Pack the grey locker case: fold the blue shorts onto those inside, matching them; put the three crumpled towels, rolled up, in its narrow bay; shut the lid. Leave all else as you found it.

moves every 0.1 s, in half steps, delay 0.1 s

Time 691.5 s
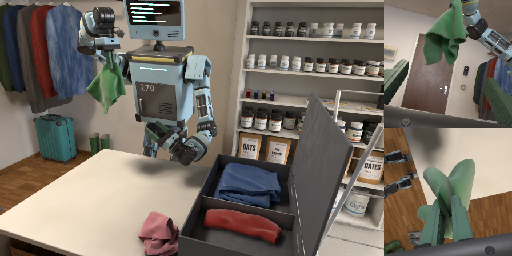C520 R411532539510599497468500405011e362509597 L454595525421444527532500595100e525619581

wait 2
L489502497502502508500
L477506493507506515500
R500500500 L468506492508508518500
L468506492508508518500
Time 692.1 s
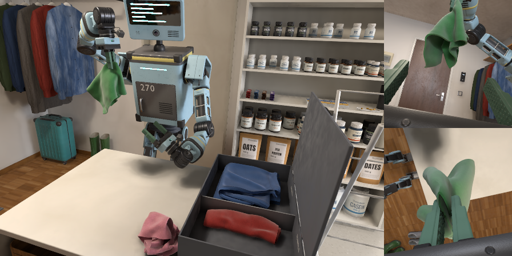C520 R411532539510599497468500405011e362509597 L451596524426438527535500594100e520619580

L468508492509508520500
L467508490509510520500
L465508490509510520500
L465508490508508518500
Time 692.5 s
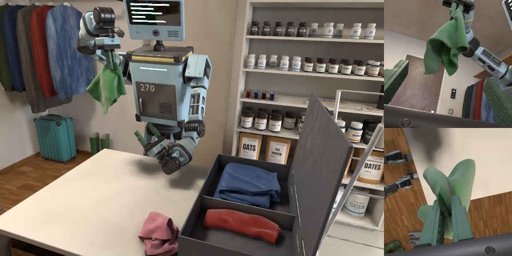C520 R411532539510599497468500405011e362509597 L444597522439426527541499591100e507616576

L470508491508506518500
L475504494505506515500
L484502497503504510500e467472477
Le492494494
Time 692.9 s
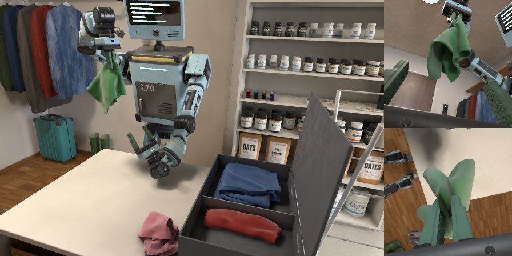C520 R411532539510599497468500405011e362509597 L438598521450417526546500589100e493607568

hold
hold
hold
hold
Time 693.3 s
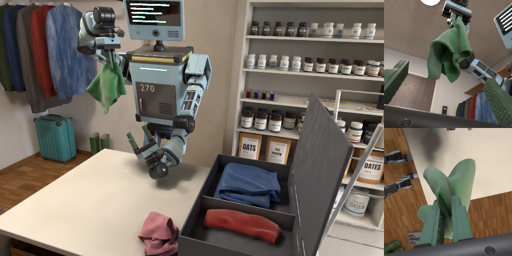C520 R411532539510599497468500405011e362509597 L438599521451417526546500589100e492606567

hold
hold
hold
hold
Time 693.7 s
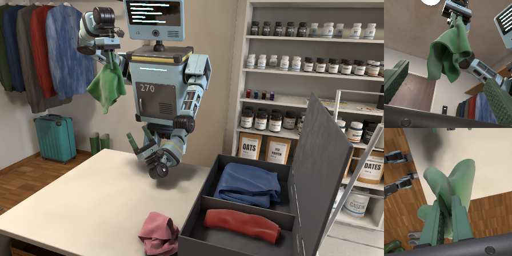C520 R411532539510599497468500405011e362509597 L437599521451417526546500589100e492606567

hold
hold
hold
hold
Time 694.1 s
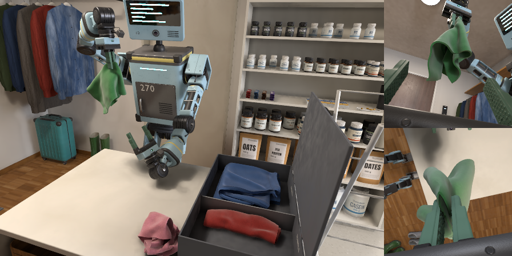C520 R411532539510599497468500405011e362509597 L437599521451417526546500589100e492606567

hold
hold
hold
hold
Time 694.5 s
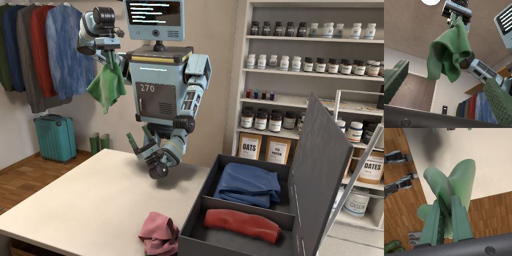C520 R411532539510599497468500405011e362509597 L437599521451417526546500589100e492606567

hold
hold
hold
hold
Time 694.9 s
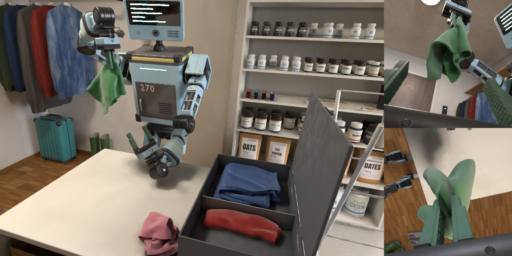C520 R411532539510599497468500405011e362509597 L437599521451417526546500589100e492606567

hold
hold
hold
hold
hold
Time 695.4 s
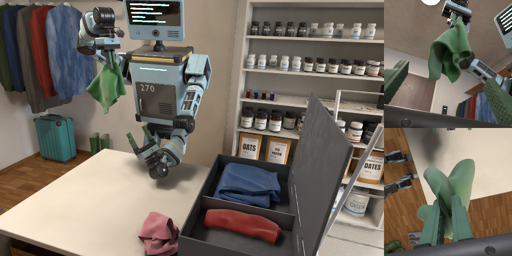C520 R411532539510599497468500405011e362509597 L437599521451417526546500589100e492606567

hold
hold
hold
hold
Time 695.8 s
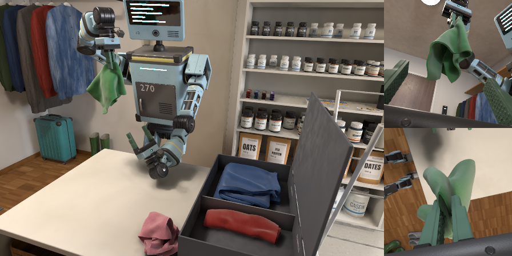C520 R411532539510599497468500405011e362509597 L437599521451417526546500589100e492606567

hold
hold
R500500500500494500500 L500500500505506496497
R500500500500490500500e501492504 L500500500512514492495
R500500500500488500500e502488506 L500502500514516491500
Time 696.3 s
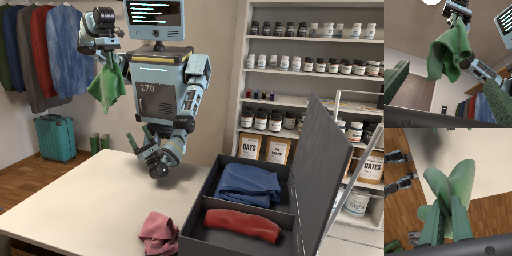C520 R411532539510599497469500405011e362509597 L437599520450417525548498588097e493607568

R500498500500488500500 L499500498514516491500
R500500500500488500500 L497500499515518489500
R500500500500488500500 L498500501515518489495
R500500500500488500500 L500500500514516491500
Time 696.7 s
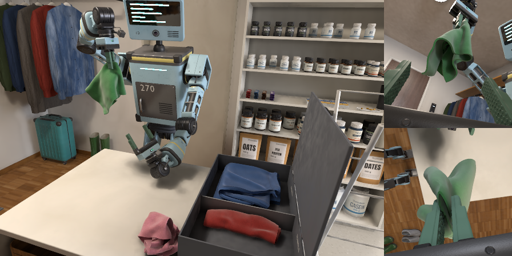C520 R411532539510599498477500403011e362508597 L437599520447418523558485580095e496610571

R501500502500488500500 L500500500514516491500
R501500502500486500500e503492503 L498500501515518489500
R500500500501486502500 L498502501515518489495
R500498500500486500500 L497498499516518491500
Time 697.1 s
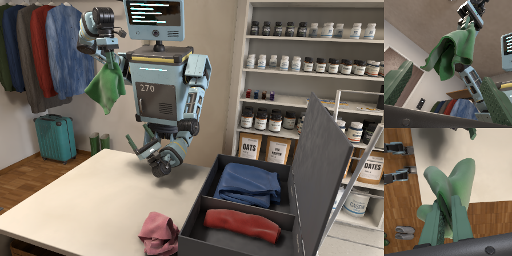C520 R411533539510599499486500401011e362508598 L437599520443420521566471569090e499613573

R499502498500486500500 L498502501518518490497
R497500499500486500500 L498500501517518488500
R500498500500486500500 L498500501517520488497
R501498502500486500500 L498500501515520489500
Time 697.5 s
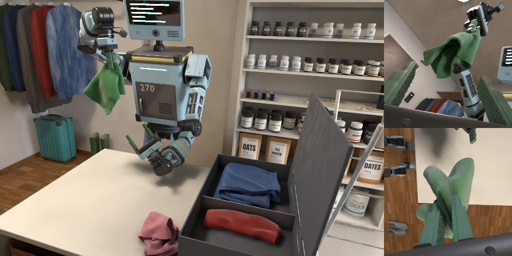C520 R411532539510599499495500400011e363508597 L436599520439423519572458555082e502614574

R500500500500484500500 L496500501517520488497
R500502500500484500500e503494501 L496500501519520487500
R500500500500484500500 L499500503519522487496
R500498500500484500500 L499500503517522488500
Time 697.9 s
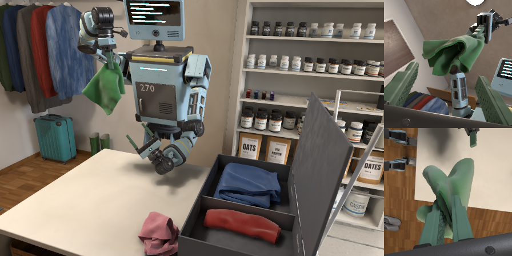C520 R411533539511599501506500400011e364507597 L436599521435426519574445537076e506615574

R500498500500484500500 L496496501517522488497
R500502500501484502500e505494503 L496498501519522487500
R500500500500484500500 L496500501519522487496
R503498501500484500500 L497500503519522487500
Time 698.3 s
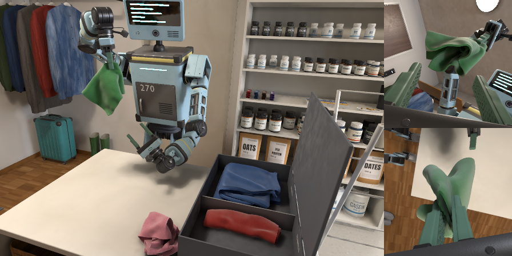C520 R411533539510599502517500401011e364507597 L435598521432430520573434516069e509615574

R501500502500484500500 L499498503519522487497
R500500500500484500500 L497500503521522487500
R500500500500484500500 L497498503521522487497
R500500500500486500500e505494503 L497498503521522487500
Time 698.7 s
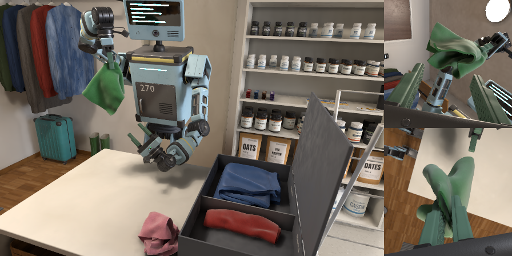C520 R411532539510599503528500404011e365507597 L434598522428433521567426493062e513615573

R500500500500486500500 L496498501523520488497
R500498500500488500500 L496496501526516489500
R498504501501490502500 L495500504529514491500
R500500500500492500500 L494496502527512491500
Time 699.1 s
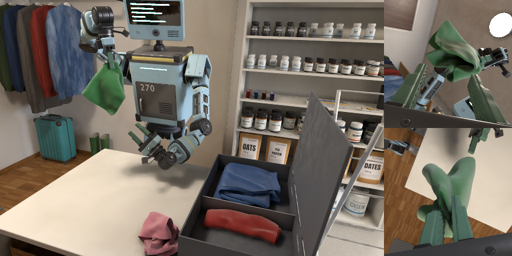C520 R411532539510599504537500407011e366506597 L434598522426437521557423470056e516614573

R500498500500492500500 L492494502527512491495
R500500500500490500500 L492494502527514491500
R500500500500490500500 L492494502527514491500
R500500500500492500500e501492504 L493492504527512491500
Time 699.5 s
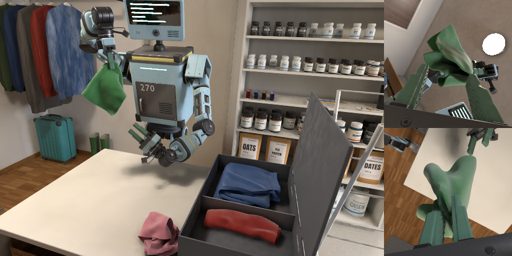C520 R411532539510599504542500409011e366507597 L432597523423438515548428449051e520615574

R500500500500492500500e502490506 L491492505527512491495
R501498502500492500500 L491492505525512492500
R501496502498492501500 L491488505523512493500
R500502500501492502500 L491494505525512492500
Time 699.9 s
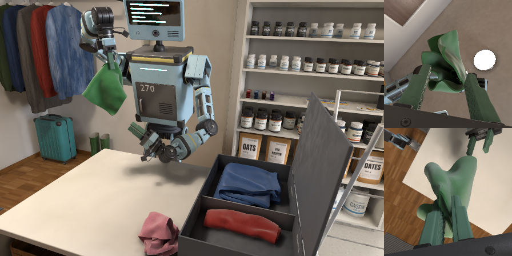C520 R411532539510599505547500412011e366505597 L430594524420441511538437432046e524615575

R500502500500492500500 L491492505523512493496
R500500500500492500500 L491490505523512493500
R500498500500492500500 L489490506523510493500
R500498500500492500500 L490492508521510493500
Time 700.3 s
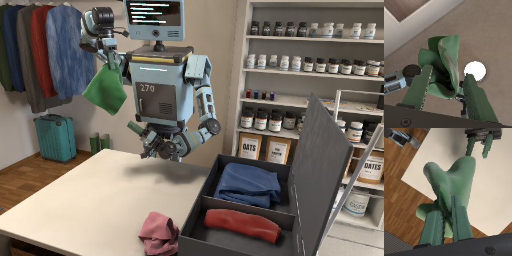C520 R411532539509599505551500414011e367506597 L428593525418444508527449419042e527614574

R500500500500492500500 L492492507521510493496
R500500500500494500500 L491492505521510493500
R500500500500494500500e503492503 L491490505521510493500
R500500500500492500500 L489490506521510493500
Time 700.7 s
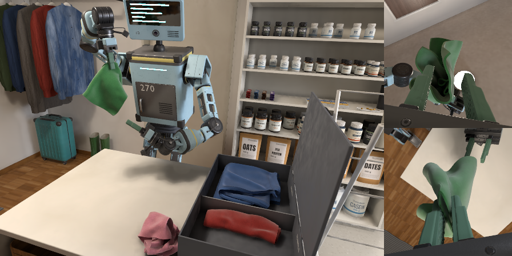C520 R411532539509599506555500416011e367506597 L426591526415448505518462409038e530612574

R500500500500492500500 L490492508520510491496
R500500500500494500500 L492492507519510494500
R500500500500494500500 L491492505517510494500
L494494502511506496500
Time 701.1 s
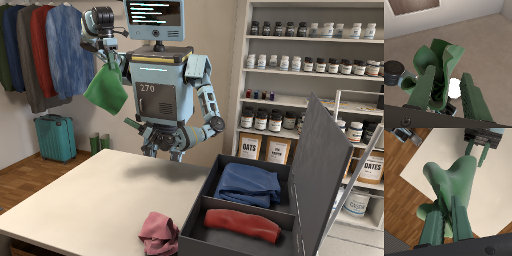C520 R411532539509599506558500419011e367505597 L424589528413452504509475404034e533610572

hold
hold
hold
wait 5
L489494499
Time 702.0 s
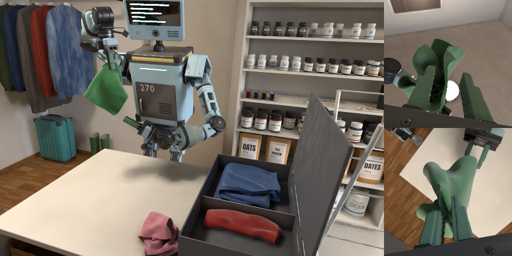C520 R411532539509599506559500419011e367505597 L423588528412453504507480402034e534609571

L478488497500500500497
L471484495
L467480496
L462478500
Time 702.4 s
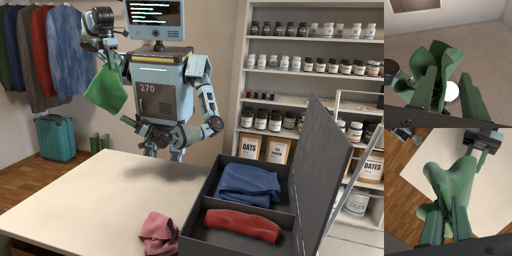C520 R411532539509599506559500419011e367505597 L419586527412453504507480402031e531609569

L460480500
L459480503
L461480502499500498496
L465480503
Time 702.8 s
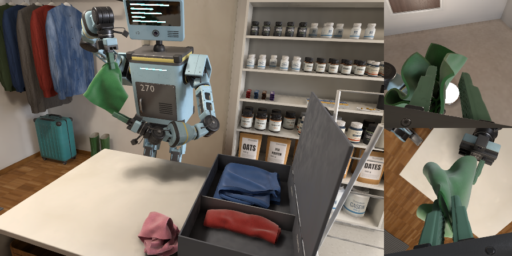C520 R411532539509599506559500419011e367505597 L411581527412453504507480402031e524608567

L473486502
L484492503
L496498499
hold
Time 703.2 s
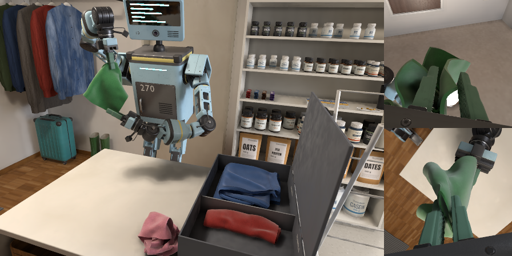C520 R411532539509599506559500419011e367505597 L405578528412453504506480402027e519607565

L502500499500500500488
L500500500
hold
hold
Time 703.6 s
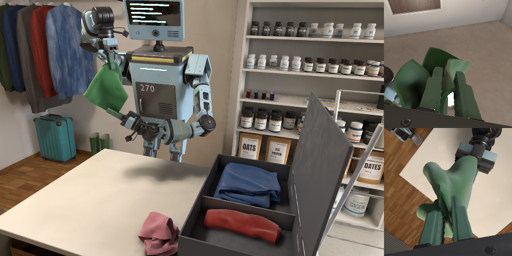C520 R411532539509599506559500419011e367505597 L405578528412453504506480402015e520607565

L500500500500500500493
L500500500500500500493
L500500500500500500495
hold
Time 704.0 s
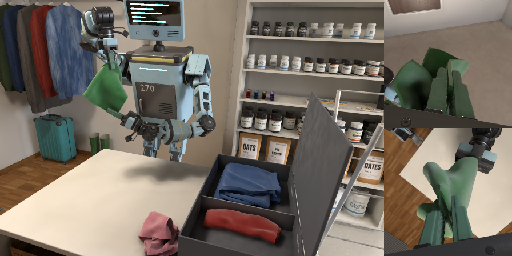C520 R411532539509599506559500419011e367505597 L405578528412453504506480402005e519607565

hold
hold
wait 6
R491504505503506495500 L512494498504502492500
R484510508506514487500 L522488497508504485500
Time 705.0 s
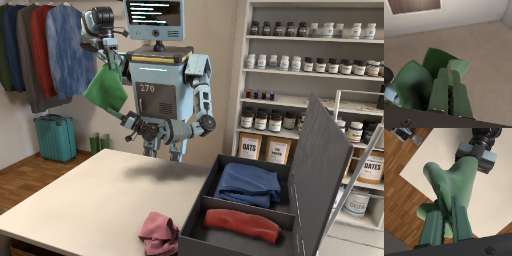C520 R411532539509599506559500419011e367505597 L405578528412453504506480402003e519607565

R479512507506516481500 L527482498506506481500
R479512507506518481500 L525484498506508481500
R482514508508520480500 L525482498506508481500
R484514508508520480500 L525480498508508479500
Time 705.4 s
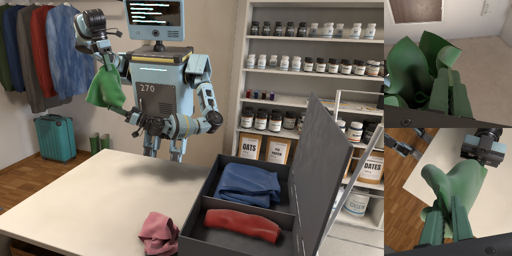C520 R407535540521597509549497413011e359509599 L410575527407465505500484401003e530598559

R484514508508522480500 L525480498508508479500
R483516506508524480500 L525478498508508479500
R483518506508524480500 L523478499509508476500
R485518505508524479500 L521476501509508476500
